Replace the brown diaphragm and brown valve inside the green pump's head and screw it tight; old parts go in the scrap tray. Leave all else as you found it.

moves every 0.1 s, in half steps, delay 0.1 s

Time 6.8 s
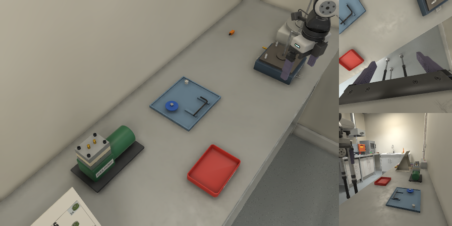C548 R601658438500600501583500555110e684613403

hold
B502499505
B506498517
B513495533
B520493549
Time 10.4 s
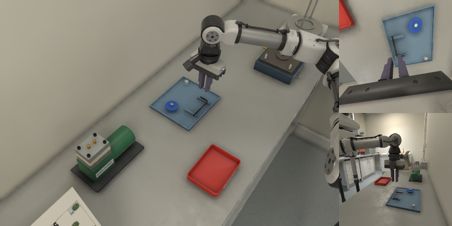C548 R533687448500600500422500562014e621639431

R512558511
R515582516e513538497
R515584516500502500500e510538497
R512570511e506528498
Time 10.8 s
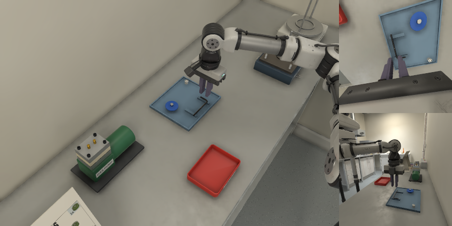C548 R535697450500600500422500562014e623644431

R507554505e503528497
R501536502e502516499
R500526500e497514500
R500514500
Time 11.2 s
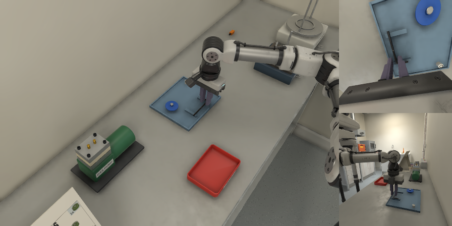C548 R536708451500600500422500563014e624649430

R500504500
hold
hold
R500500500500500500486
hold
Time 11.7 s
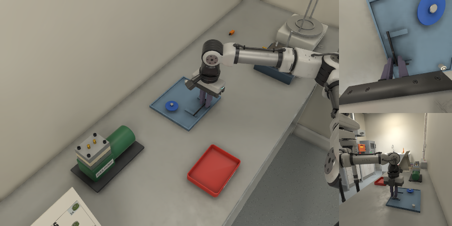C548 R536710451500600500422500563014e624650430

hold
hold
hold
hold
R500482500
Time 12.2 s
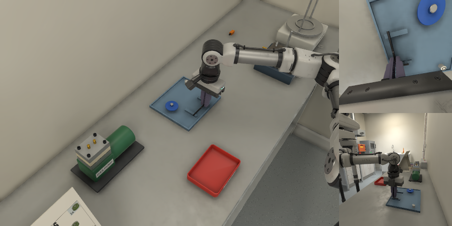C548 R536710451500600500422500563005e624650430

R500450500500504500500
R498416501500506500500
R500392500499510498500
R497380500499512498500e491436502
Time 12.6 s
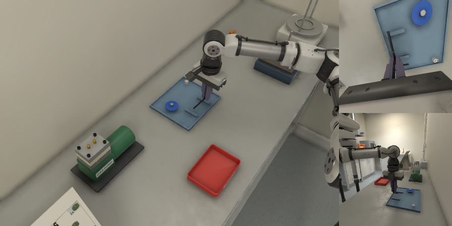C548 R536699451500600500424500565005e624647430

R492378493500516500500e487426500
R472390478500522500500
R446414459502534499500
R422444442502542499500
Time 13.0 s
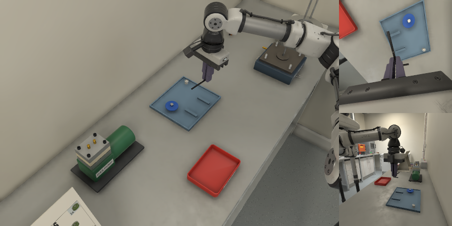C548 R533676448500600500433500575005e621634431

R410476429500546500500e420472505
R406494424500546500500e413480503
R403500424500546500500e409482499
R402502422500546500500e405486494
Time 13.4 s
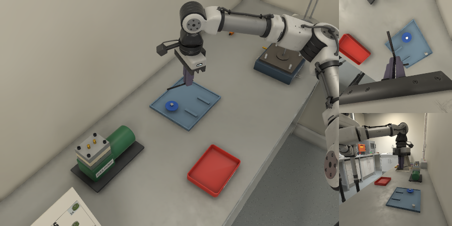C548 R515670434501600500460500592005e606627432

R402502422500548500500e403484488
R403500424501548502500e402486484
R403500424501546502500e403490478
R403500424501546502500e399490470
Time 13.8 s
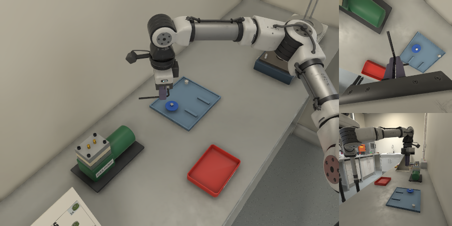C548 R495671419501600500492500600005e586624430

R403500424500546500500e399490463
R403500424500548500500e398492456
R403500424501548502500e402496451
R403502424501546502500e404498444
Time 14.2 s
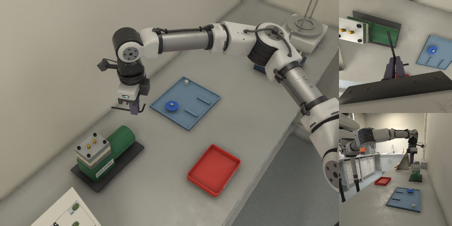C548 R475671403501600500524500597005e565622423

R403500424501546502500e405496435
R406500424501544502500e407498429
R411500428501542502500e411504425
R433500446501532502500e436504439
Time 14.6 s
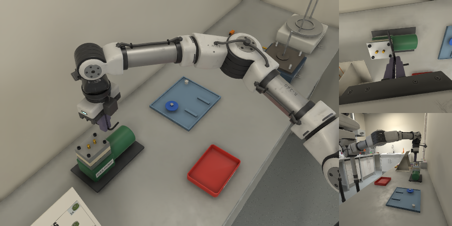C548 R456671388501600500553500585005e546622410

R466500474500518500500e468500467
hold
hold
hold
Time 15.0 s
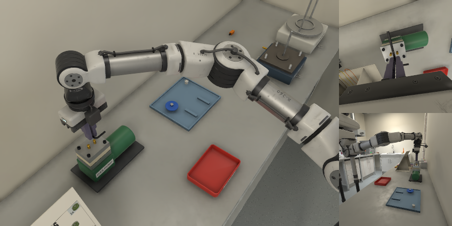C548 R450671383501600500563500578005e537622401

hold
R500500500
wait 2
R513516484501500502500
R526530472
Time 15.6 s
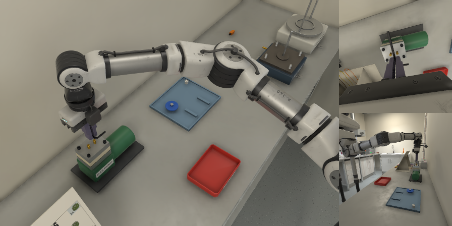C548 R450671383501600500562500578005e537622401

R529540469
R519540479
R510536490
R505528496
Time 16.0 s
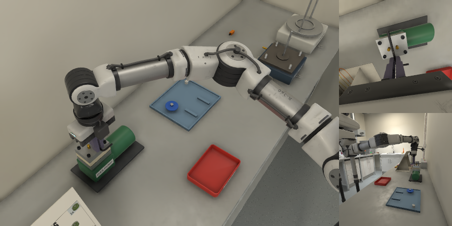C548 R454679377500600500562500578005e540625405

R502516499
hold
hold
R500500500500500500510
hold
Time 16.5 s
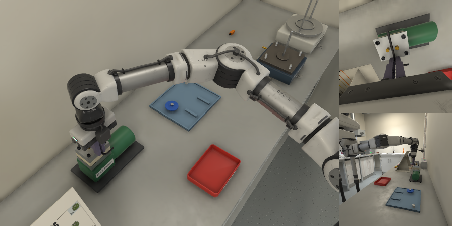C548 R455681377500600500562500578005e540627406

hold
hold
hold
hold
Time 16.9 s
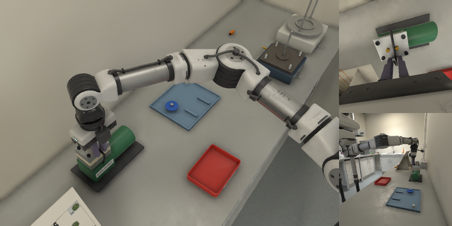C548 R455681377500600500563500578015e540627406

hold
R503500497
R505500496
R508500494
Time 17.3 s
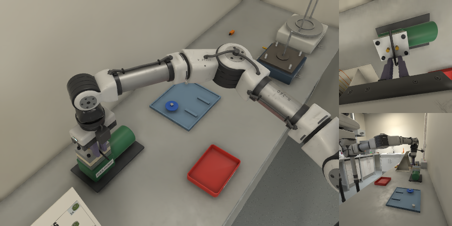C548 R455682377500600500562500578015e540627406

R508500494e504492502
R505504496
R502508499
hold
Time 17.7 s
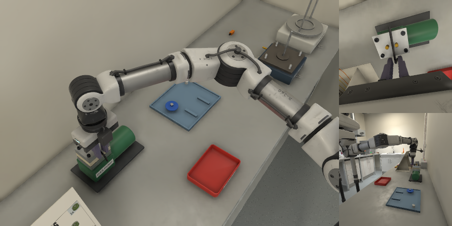C548 R456682376500600500562500578015e541626407

R500504500
hold
hold
R500500500500500500485
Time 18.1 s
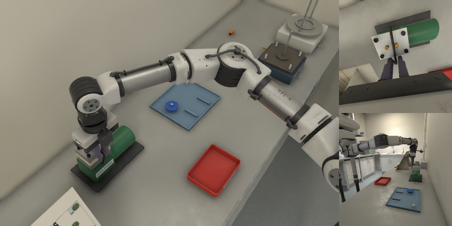C548 R456683376500600500562500578015e541627407

hold
hold
hold
hold
